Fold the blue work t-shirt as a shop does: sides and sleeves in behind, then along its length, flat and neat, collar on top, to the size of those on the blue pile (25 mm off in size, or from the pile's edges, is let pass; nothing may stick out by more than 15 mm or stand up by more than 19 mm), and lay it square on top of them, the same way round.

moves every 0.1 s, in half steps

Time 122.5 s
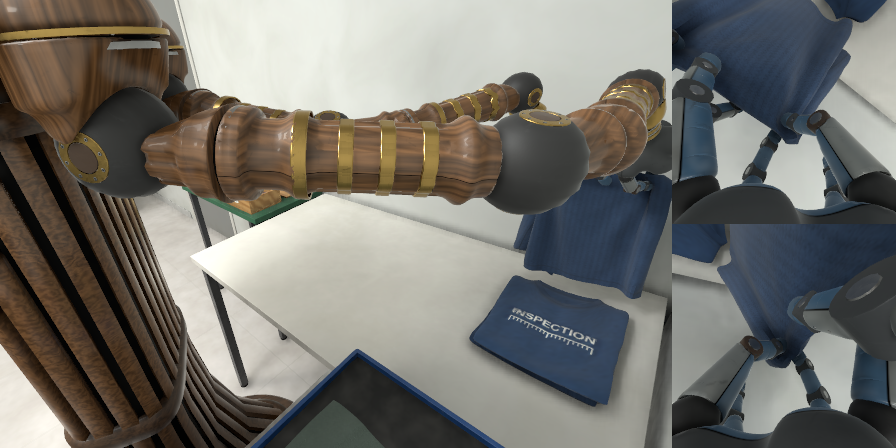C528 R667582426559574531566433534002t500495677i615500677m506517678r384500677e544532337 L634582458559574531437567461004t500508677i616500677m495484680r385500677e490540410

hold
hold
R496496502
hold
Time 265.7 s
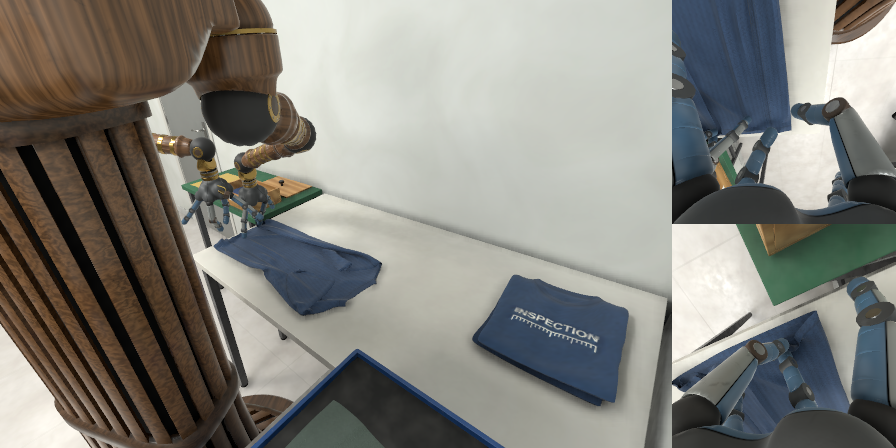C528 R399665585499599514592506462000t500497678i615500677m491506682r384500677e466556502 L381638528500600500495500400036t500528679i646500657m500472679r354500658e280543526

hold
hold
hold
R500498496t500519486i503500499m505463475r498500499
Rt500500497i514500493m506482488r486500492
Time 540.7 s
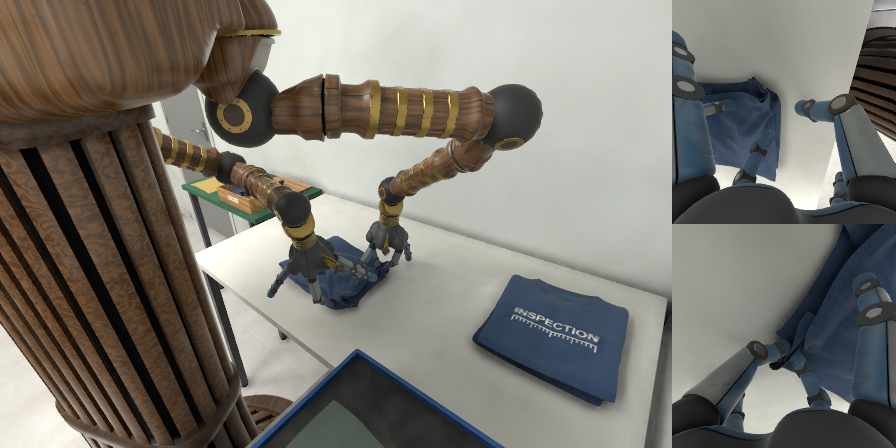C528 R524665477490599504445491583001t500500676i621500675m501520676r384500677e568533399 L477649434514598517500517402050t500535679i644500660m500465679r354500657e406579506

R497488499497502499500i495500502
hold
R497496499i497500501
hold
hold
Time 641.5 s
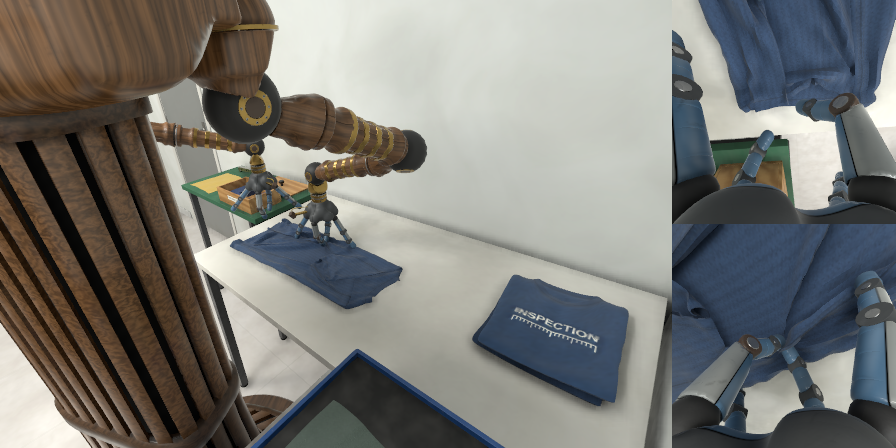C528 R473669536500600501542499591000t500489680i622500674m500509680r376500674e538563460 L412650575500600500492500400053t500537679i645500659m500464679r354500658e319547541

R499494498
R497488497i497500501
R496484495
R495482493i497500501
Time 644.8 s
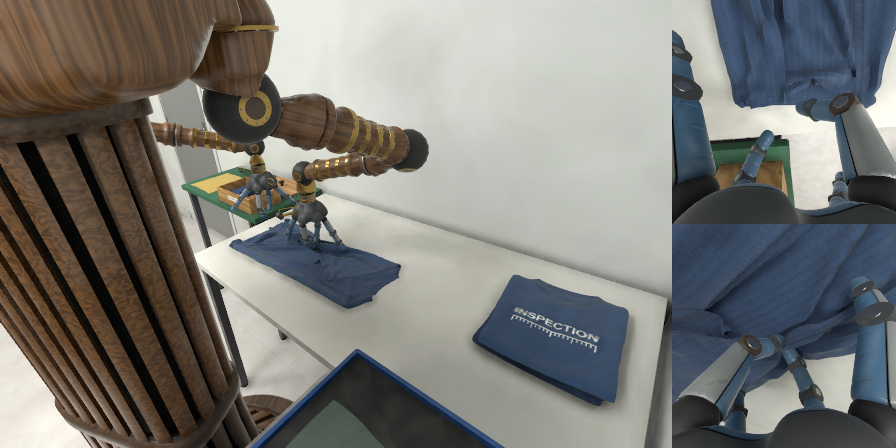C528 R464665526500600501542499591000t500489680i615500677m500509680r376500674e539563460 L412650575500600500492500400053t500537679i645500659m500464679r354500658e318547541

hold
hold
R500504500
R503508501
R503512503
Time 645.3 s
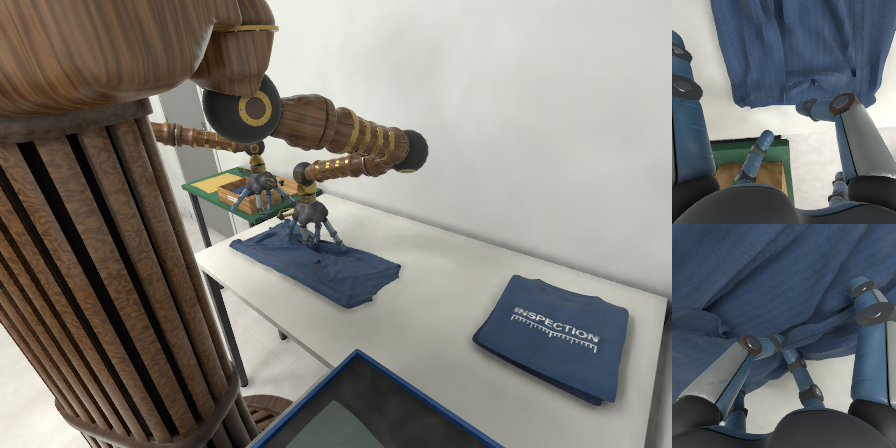C528 R464666527500600501542499591000t500489680i615500677m500509680r376500674e538563460 L412650575500600500492500400053t500537679i645500659m500464679r354500658e318547541

R506514504
R505514502
R503512501
hold
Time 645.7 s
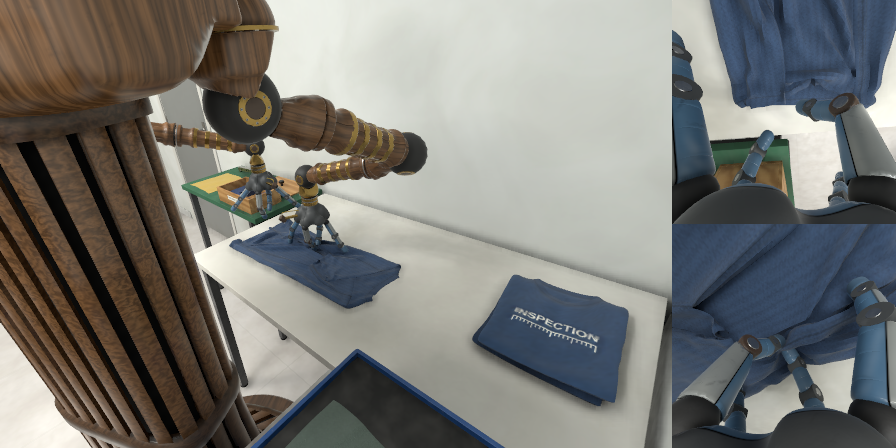C528 R465669528500600501542499591000t500489680i615500677m500509680r376500674e538565459 L412650575500600500492500400053t500537679i645500659m500464679r354500658e318547541

R500502500
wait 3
Rt500522485i503500499m500470477r497500498
Rt500503494i514500493m500493491r487500491
Rt500482499i522500488m500519498r480500485
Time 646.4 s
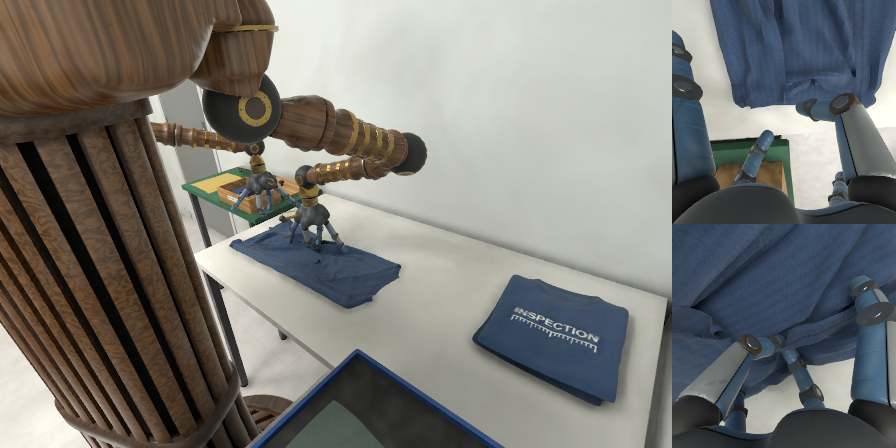C528 R465669528500600501542499591000t500489679i619500676m500509679r375500674e538565460 L412650575500600500492500400053t500537679i645500659m500464679r354500658e318547541

Rt500476500i517500490m500526501r482500487
Rt500476501i516500489m501533502
Rt500485500i510500492m500521502
Rt500494500i509500492m500509500r495500496
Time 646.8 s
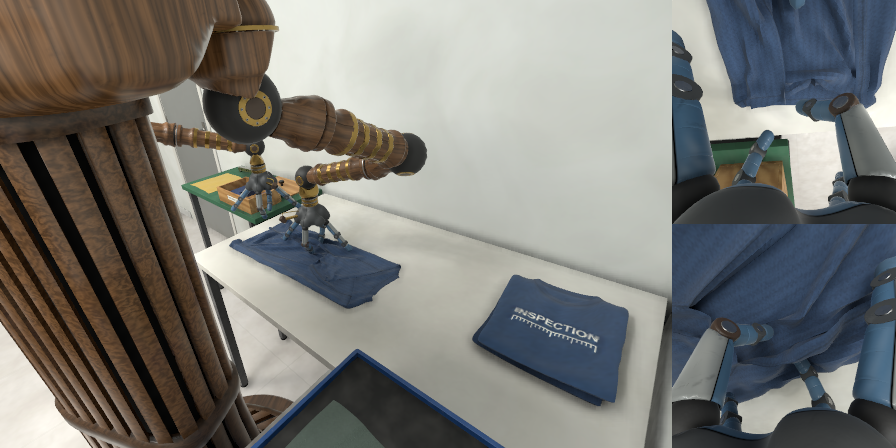C528 R465669528500600501542499591053t500464678i641500662m500537678r358500661e537565460 L412650575500600500492500400053t500537679i645500659m500464679r354500658e318547541

Ri505500495r496500496
R499500498498500501500
Rt500504499i502500498m500495499r498500498
Rt500507497i499500500m500490496r502500501
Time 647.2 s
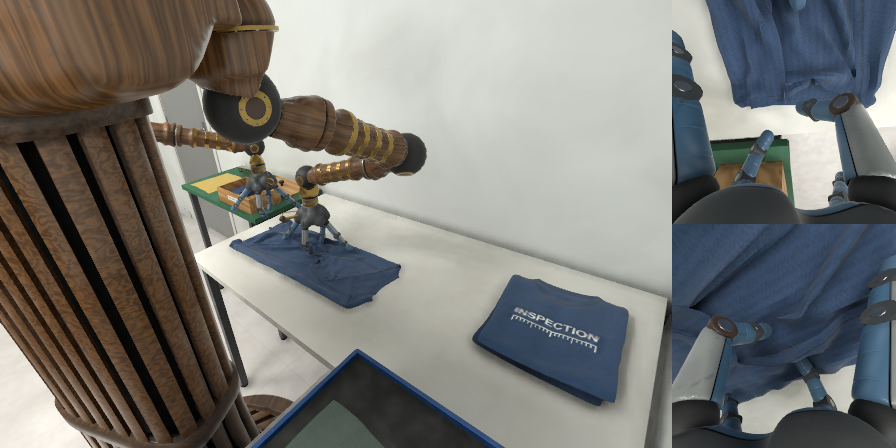C528 R465669528500600500542500591056t500463678i641500662m500538678r358500661e537565460 L412650575500600500492500400053t500537679i645500659m500464679r354500658e318547541

Rt500509497i496500504m500488496r506500504
Rt500505498i493500505m500492497r508500506
R501500497t500494502i505500496m500507503r496500497
Rt500492503i509500493r491500493
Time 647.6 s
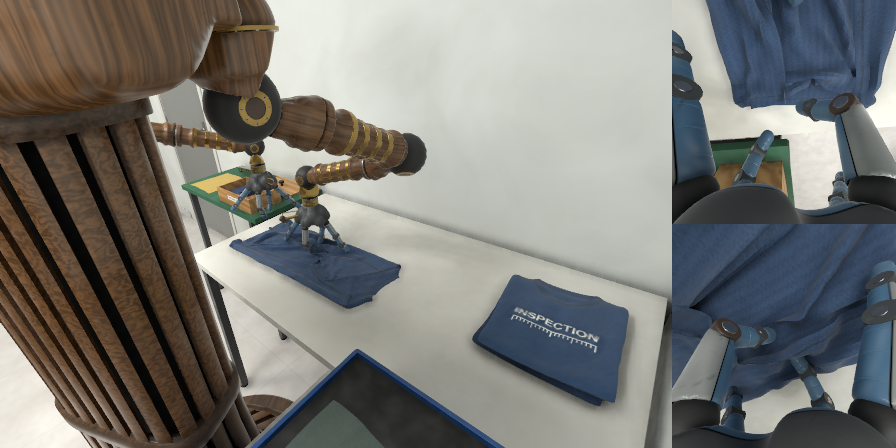C528 R465669528500600500542500591040t500469676i635500667m500529675r369500670e537565460 L412650575500600500492500400053t500537679i645500659m500464679r354500658e318547541

Ri511500491
Rm500504502r495500496
R499498498498500501500r495500496
Rm500502501r495500496
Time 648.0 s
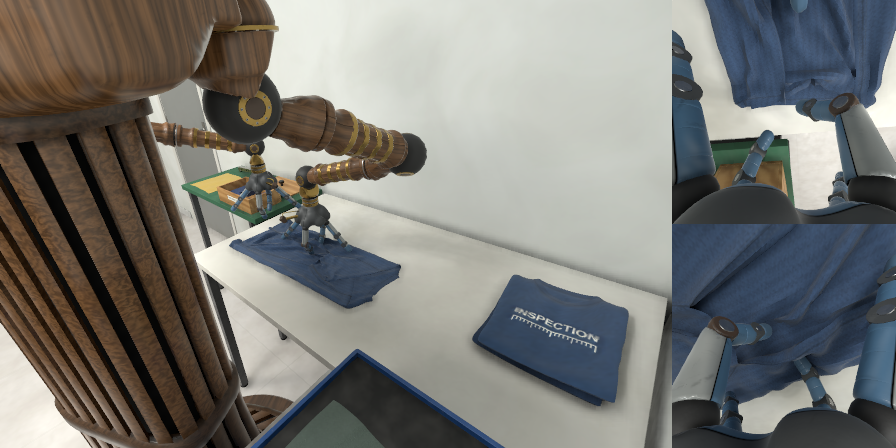C528 R465669528500600500542500591054t500463679i645500658m500537678r360500663e537565460 L412650575500600500492500400053t500537679i645500659m500464679r354500658e318547541

R500500500r495500496
Rr496500496
Rm500502501
Rr497500497
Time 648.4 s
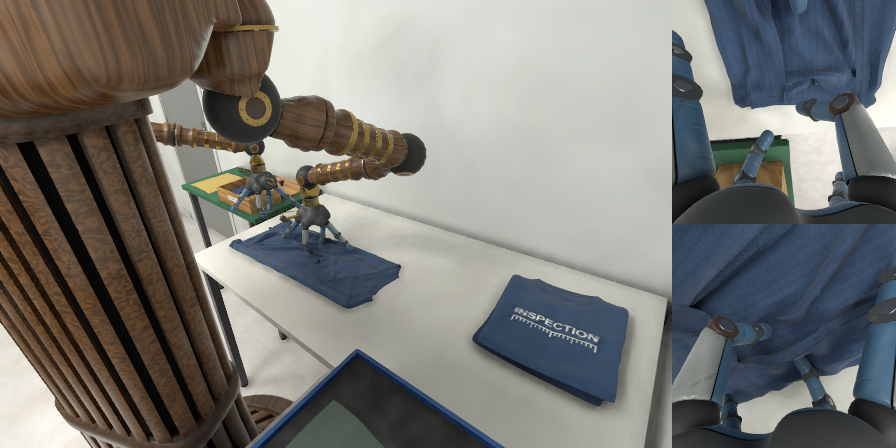C528 R465669528500600500542500591054t500463679i646500658m500537678r357500660e537565460 L412650575500600500492500400053t500537679i645500659m500464679r354500658e318547541

Rm501503501r495500496
Rr497500497
R499496498491500504500r497500497
R499494498482500508500r499500499
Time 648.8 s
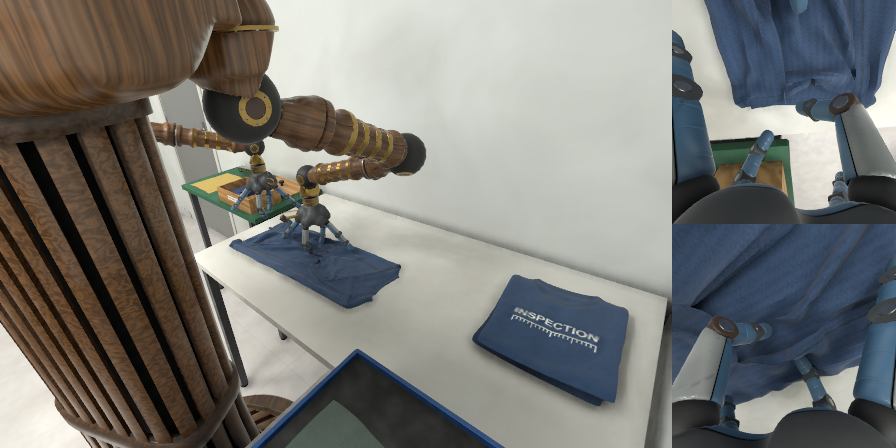C528 R465669528499600499542501591055t500463679i646500658m500538679r355500658e537565460 L412650575500600500492500400053t500537679i645500659m500464679r354500658e318547541

R498494496482500508500e486496519
R496494495484500509500
R492494492488500507500m500501501
R491494489491500504500
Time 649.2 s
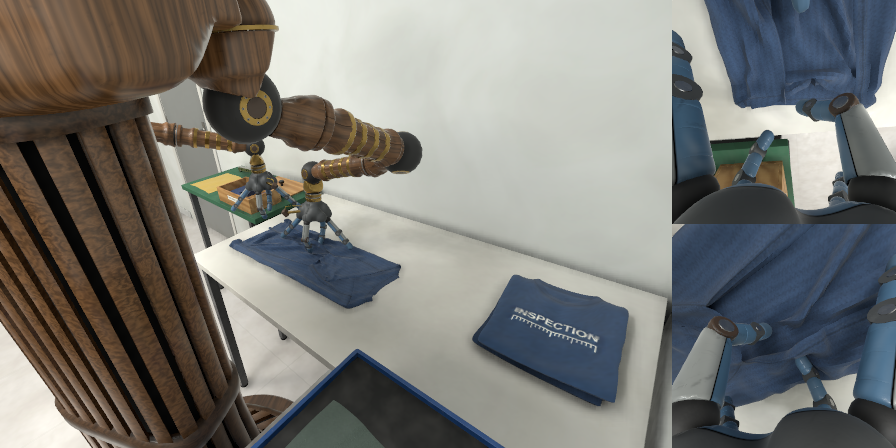C528 R464668527493599485542516589057t500463679i646500658m500539679r354500657e535565463 L412650575500600500492500400053t500537679i645500659m500464679r354500658e318547541

R490494487493500503500
R490496487494500502500m500499500
R489496485496500502500
R489496483
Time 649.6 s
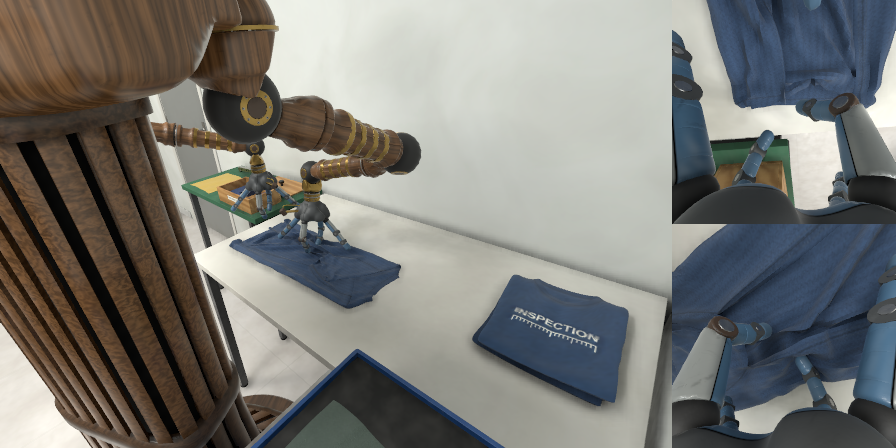C528 R462667524491598481541521589057t500463679i646500658m500539680r354500657e535566463 L412650575500600500492500400053t500537679i645500659m500464679r354500658e318547541

R489498483m500498499
R489498483
R488498481
R486498482
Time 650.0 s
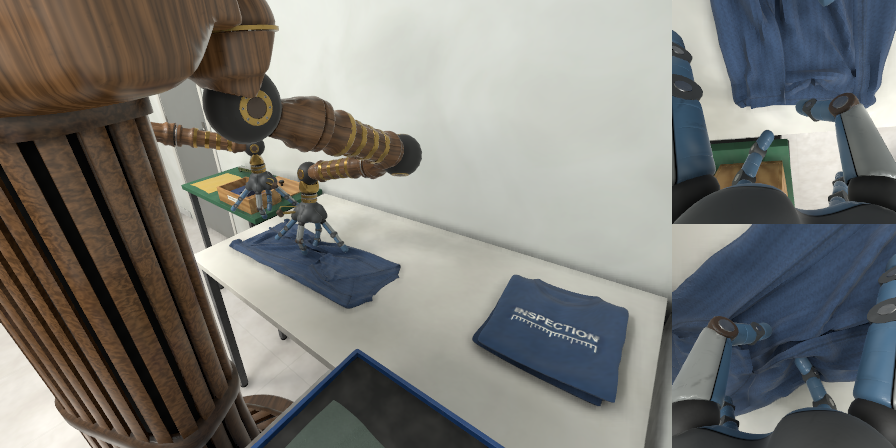C528 R460667521491598481541521589056t500463679i646500658m500538679r354500657e535566462 L412650575500600500492500400053t500537679i645500659m500464679r354500658e318547541

R486500482m500499499e497500503
R487500484
R487498484m500499500
R487496484
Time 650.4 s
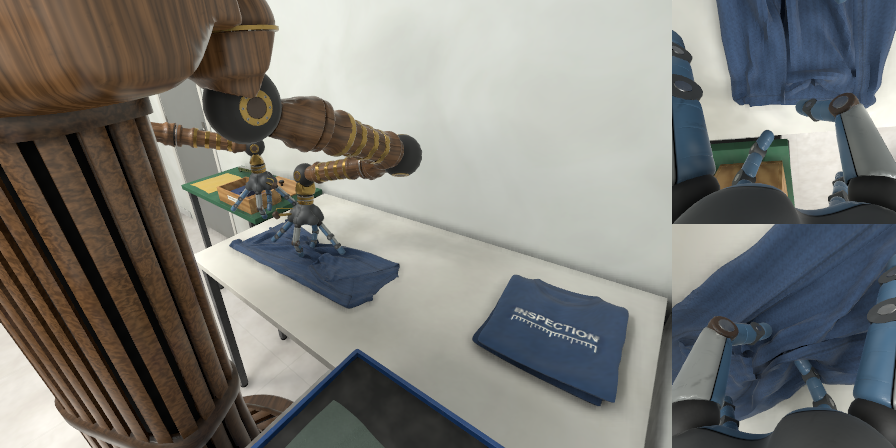C528 R457667517491598481541521589055t500463679i646500658m500538678r354500657e535566462 L412650575500600500492500400053t500537679i645500659m500464679r354500658e318547541

R487492484502500499500
R487486484504500498500
R488480486504500498500
R491478489504500498500
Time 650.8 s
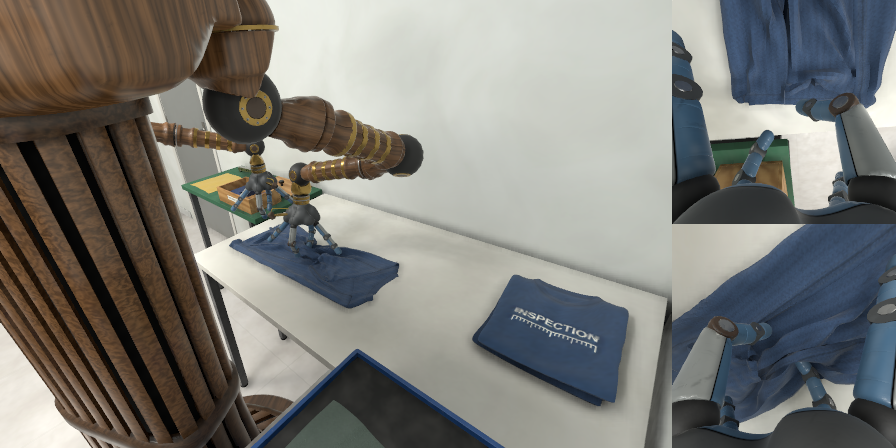C528 R454664515492598483542519589055t500463679i646500658m500538679r354500657e536566461 L412650575500600500492500400053t500537679i645500659m500464679r354500658e318547541

R498474490506498498500
R503472492506498498500e510480502
R507470491504496498500
R511466489504494498500
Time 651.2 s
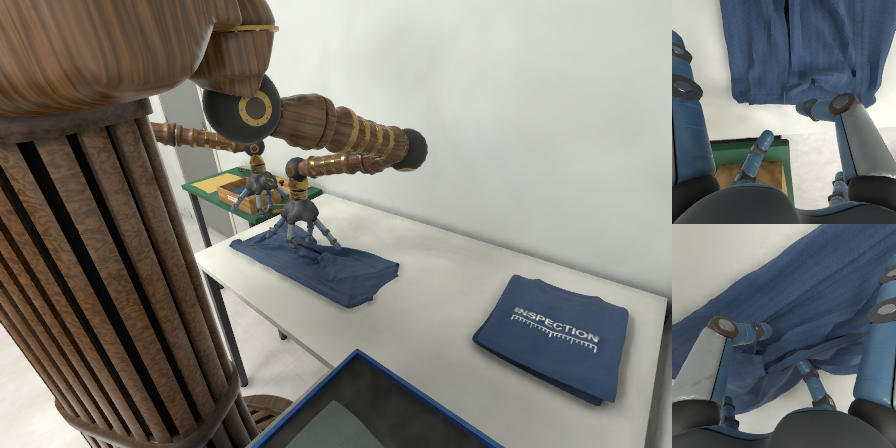C528 R454658513494599487540515590055t500463679i646500658m500538679r354500657e538562460 L412650575500600500492500400053t500537679i645500659m500464679r354500658e318547541

R515460485506492498500
R519458483506490498500
R521456483506490498500
R525454481506488498500e525462487
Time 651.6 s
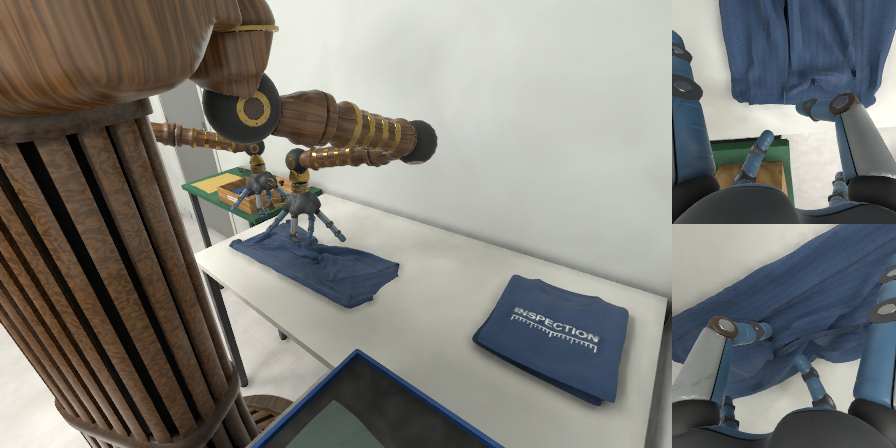C528 R458649510496600491534509594055t500463679i646500658m500537679r354500657e544557457 L412650575500600500492500400053t500537679i645500659m500464679r354500658e318547541

R528450480506486498500
R529450481506488498500
R516468487
R504490494500498500500
